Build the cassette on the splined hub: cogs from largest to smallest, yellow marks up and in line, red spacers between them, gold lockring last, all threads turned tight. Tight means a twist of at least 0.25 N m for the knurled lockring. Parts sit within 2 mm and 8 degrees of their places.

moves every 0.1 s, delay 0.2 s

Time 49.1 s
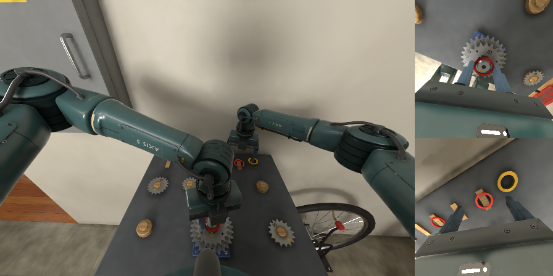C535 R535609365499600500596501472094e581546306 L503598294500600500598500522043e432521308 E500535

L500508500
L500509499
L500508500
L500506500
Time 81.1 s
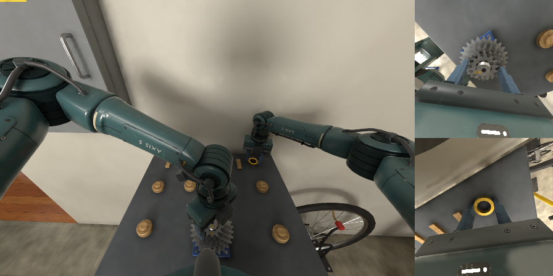C535 R551617368500600500596500473042e588549304 L503600295500600500574500567067e434517307 E500535

R492467488500484500500 L472482507500504500500
R486467479500483500500 L457487510500504499500
R479472469499482500500 L450490512500505500500
R474479461499482500500 L447493513500505500500e446500476
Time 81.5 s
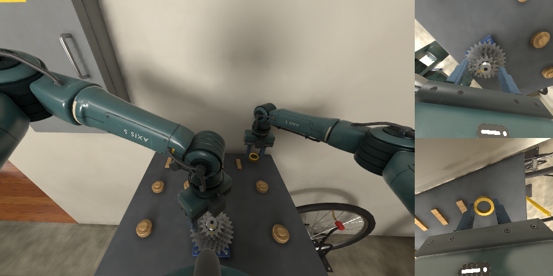C535 R549605365500600501600500493042e592542302 L495592297500600500578500563067e420514303 E500535

R473484458499482500500 L447495514500505501500
R472487457499482500500 L447496513500505501500
R471490457499482500500 L446498514500505500500
R471492457499482501500 L448500513500505500500
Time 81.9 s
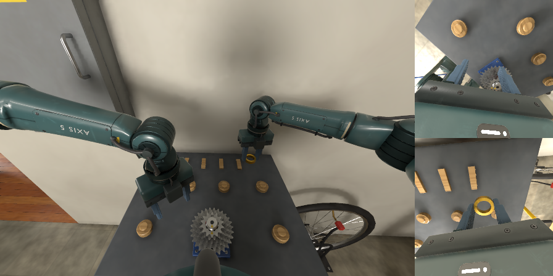C535 R538597348500600501598500520042e596539300 L472589303500600500582500557067e397516291 E500535

R471493456499482501500 L451503512500505501500e465512467
R471494456499482500500 L459506511500505501500e475510473
R471496456500482500500 L468508509500504501500
R471497456500482500500e486495507 L479507506501503501500
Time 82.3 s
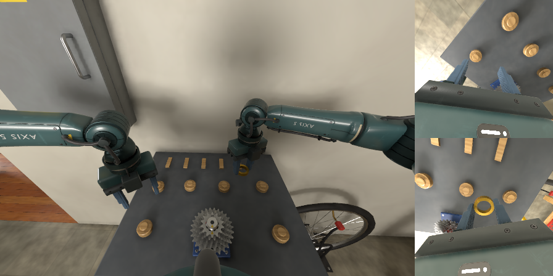C535 R526593329500600500589500546042e595537300 L450590308501600500586500551067e381522277 E500535

R471498456499482500500e481495509 L491504502
R471499456499482500500e478496510
R471499457499482501500
R474500460500482501500
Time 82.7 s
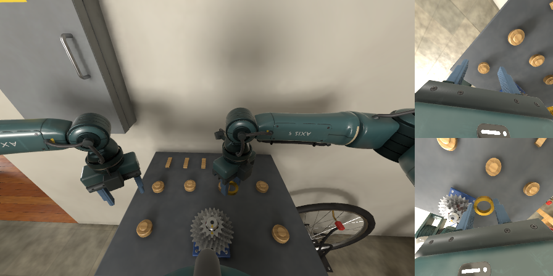C535 R514592310500600500573499568042e588535304 L443592310500600500588500547067e378524274 E500535

R479501466500483500500
R486504478500488500500
R493509490
R498510498499499500500
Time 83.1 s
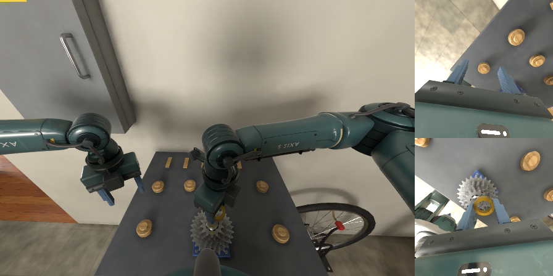C535 R504592294500600501554499584042e578535307 L443592310500600500588500547067e378524274 E500535

R500506500
hold
hold
hold
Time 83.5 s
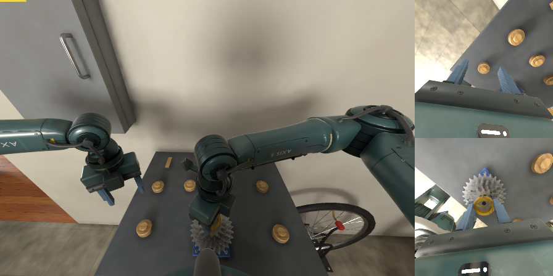C535 R503595293500600500552500586042e577537308 L443592310500600500588500547067e378524274 E500535

R500502501
R500505501
R500506500
R500506500
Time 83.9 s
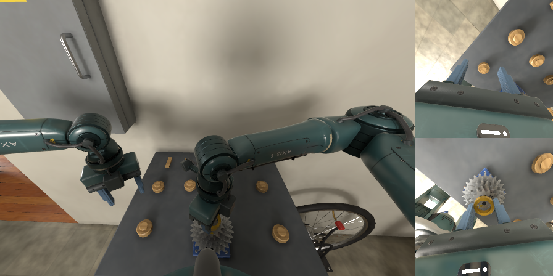C535 R503596293500600500552500586042e577537308 L443592310500600500588500547067e378524274 E500535

hold
hold
hold
R500501500500522500500
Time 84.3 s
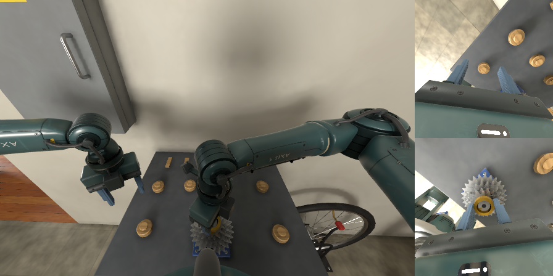C535 R503598293500600500552500586042e577538308 L443592310500600500588500547067e378524274 E500535

R500501500500545500500
R500501500500554500500
R500501500500554500500
R500501500499554500500e501499500
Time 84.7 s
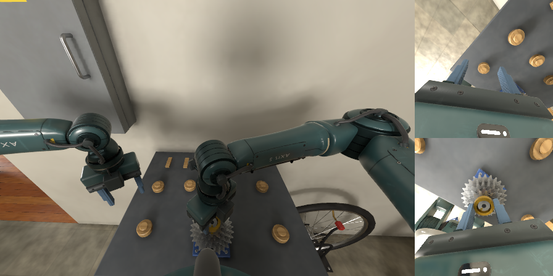C535 R503598293500600500582500557042e577538308 L443592310500600500588500547067e378524274 E500535

R500501499499555500500
R500501499500555500500
R500501499499554500500
R499501499499554500500e500498500
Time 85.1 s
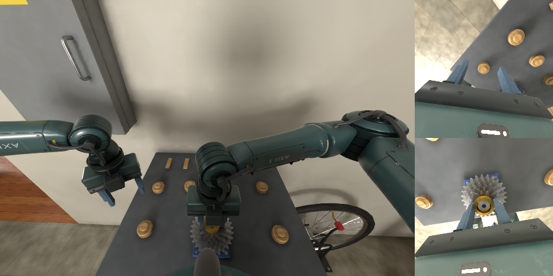C535 R503599293500600501598501480042e577540308 L443593310500600500588500547067e378525274 E500535

R499501500499555500500
R499501500499555500500
R499501500499554500500
R499501500499554500500
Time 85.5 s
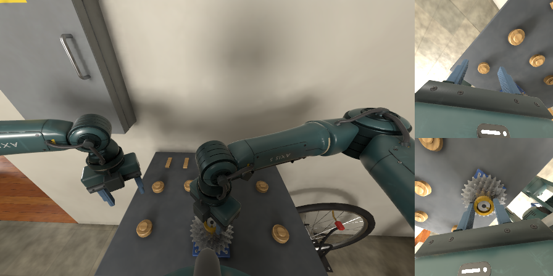C535 R503598293499600501553501415042e577538308 L443592310500600500588500547067e378524274 E500535

R499501500499555500500
R499501500499555500500
R499501500499554500500
R499501501499554500500e499498500
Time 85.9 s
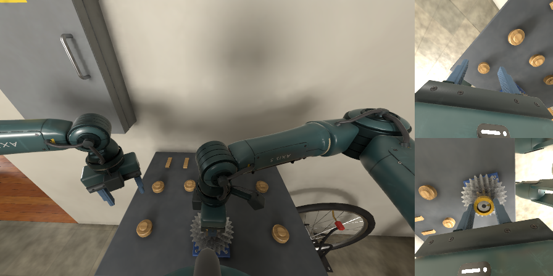C535 R503598293500600501475501403042e577538308 L443592310500600500588500547067e378524274 E500535

R499501501499555500500
R499501501499555500500
R499501501499554500500
R499501501499554501500
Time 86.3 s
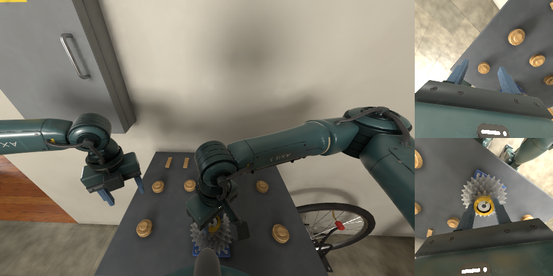C535 R503598293500600501413501451042e577537308 L443592310500600500588500547067e378524274 E500535

R499501501500555501500
R500501501500555500500
R500501501500555500500e501498500
R500501501500554500500
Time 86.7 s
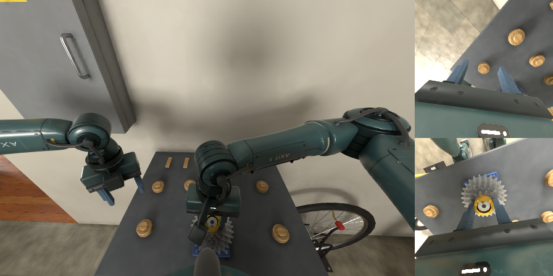C535 R503598293500600500404500529042e577538308 L443592310500600500588500547067e378524274 E500535

R500501501500551500500
R500501501500532500500
R500501501500512500500
hold
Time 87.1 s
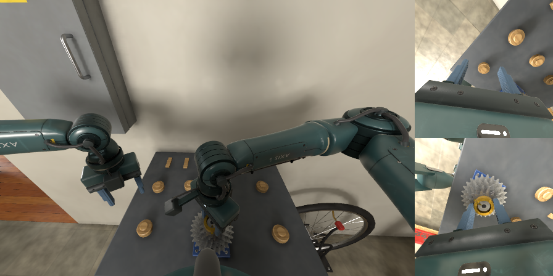C535 R503598293500600500450500586042e577538308 L443592310500600500588500547067e378524274 E500535

hold
R500501501500500500510
hold
R500500500
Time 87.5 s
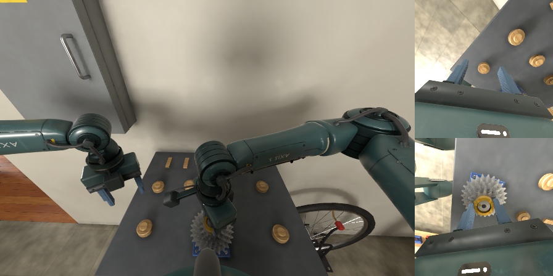C535 R503598293500600500454500589042e577538308 L443592310500600500588500547067e378524274 E500535

hold
R500499500500495500500
R500500500500477500500
R500500500500457501500
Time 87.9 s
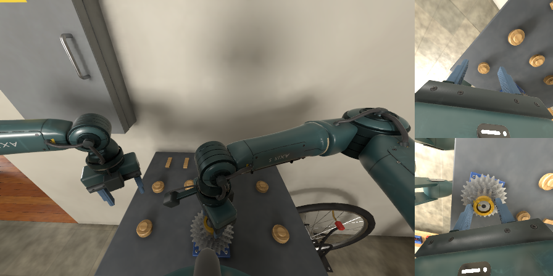C535 R503598293500600500453500588052e577538308 L443592310500600500588500547067e378524274 E500535

R500500500500447501500
R500500500500445500500
R500500500501444500500e499496500
R500500500501444500500
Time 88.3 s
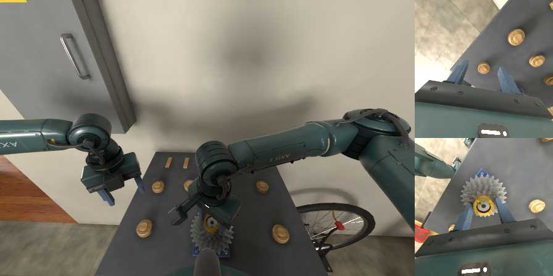C535 R503598293499600500410499544052e577539308 L443592310500600500588500547067e378524274 E500535

R501499500500445500500
R500499500500445500500
R500500501500445501500
R500500500500445501500
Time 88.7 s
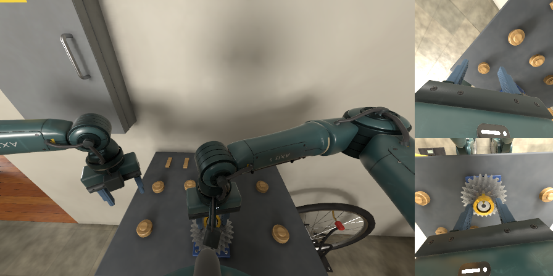C535 R503598293500600500407500464052e577538308 L443592310500600500588500547067e378524274 E500535

R500500500500445500500
R500500500501444500500
R500500500500445500500
R501500500500445500500e501499500
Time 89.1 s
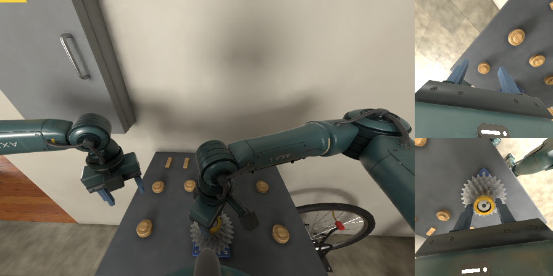C535 R503598293500600500463500407052e577538308 L443592310500600500588500547067e378524274 E500535

R500501500500445500500
R500501500500445500500
R500500500500445500500
R500499500500444501500
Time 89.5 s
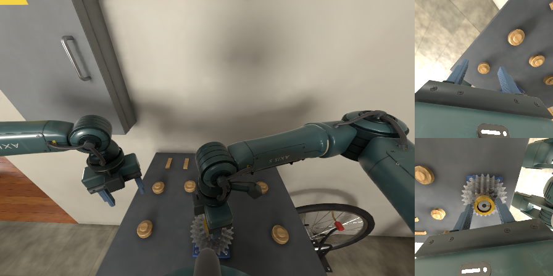C535 R503599293500600500543500410052e577540308 L443593310500600500588500547067e378525274 E500535

R500500500500444501500
R500500500500445500500
R500500500501445500500
R500500500501445500500
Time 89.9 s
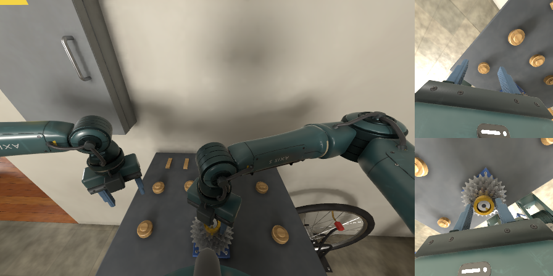C535 R503599293499600500596500471052e577540308 L443593310500600500588500547067e378525274 E500535

R500500500500445500500
R500500500500445500500
R500500500500445500500
R500500500500444500500
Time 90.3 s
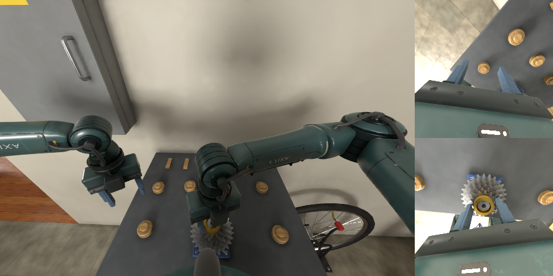C535 R503599293500600500587500550052e577540308 L443593310500600500588500547067e378525274 E500535

R500500500500444500500
R500500500500449500500e501497500
R500500500500468500500
R500500500500488500500
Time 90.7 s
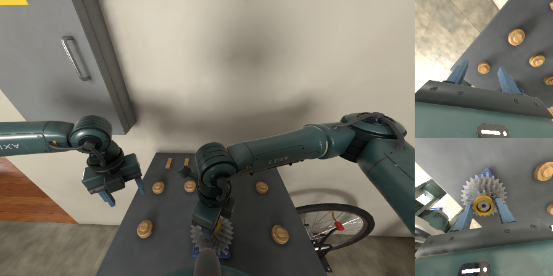C535 R503599293500600500523500597052e577540308 L443593310500600500588500547067e378525274 E500535

hold
hold
R500500500500500500476
hold
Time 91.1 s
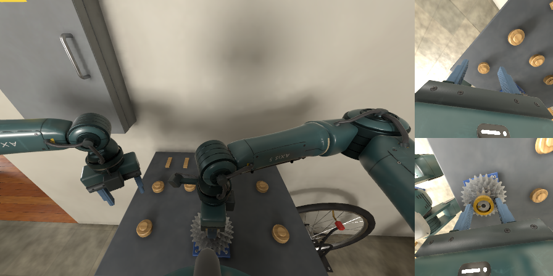C535 R503598293500600500504500600052e577538308 L443592310500600500588500547067e378524274 E500535

hold
hold
R500500501500504500500
R500500501500523500500
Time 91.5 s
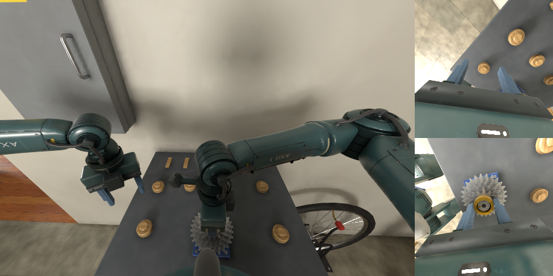C535 R503598293500600500503500600042e577538308 L443592310500600500588500547067e378524274 E500535

R500500501500544500500
R500500501500554500500
R500500501500556500500
R500500501500556500500
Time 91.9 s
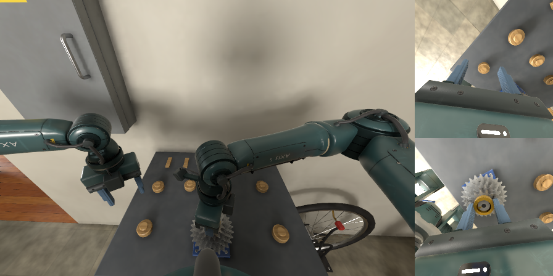C535 R503598293500600500545500589042e577539308 L443592310500600500588500547067e378524274 E500535

R500500501500556500500e501498500
R500500501500556500500
R500500501499556500500
R500500501499556500500
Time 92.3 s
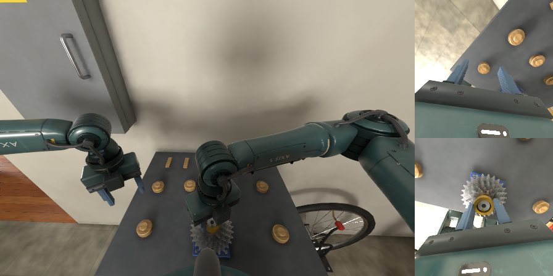C535 R503598293500600501596500528042e577539308 L443592310500600500588500547067e378524274 E500535

R500500501500556500500e501498500
R500500501500556500500
R500500501500556500500
R500500501500556500500
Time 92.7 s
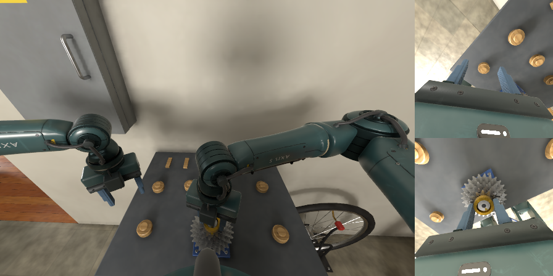C535 R503598293499600500586501449042e577539308 L443592310500600500588500547067e378524274 E500535

R500500501499556500500
R500500501499556500500e501498500
R500500501499555499500
R500500501499555499500
